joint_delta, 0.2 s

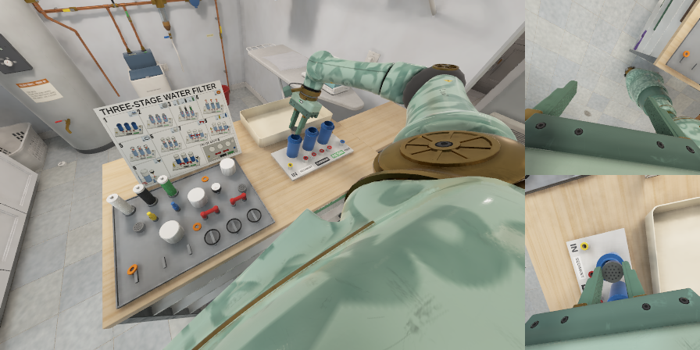R joints 64 81 -68 81 129 -93 -52, 416 -525 149, 6 25 -97, 97 -24 0, 32. L joints -17 87 45 115 160 -149 87, 317 466 334, 0 0 -100, 0 -100 0, 110. Torso joints 406. Base. Head -43 52. Camera 98 -51 575, 44 -42 -79, -69 -73 0

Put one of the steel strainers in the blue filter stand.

R491506497507497515492496 L500500501500501499501500 E500500
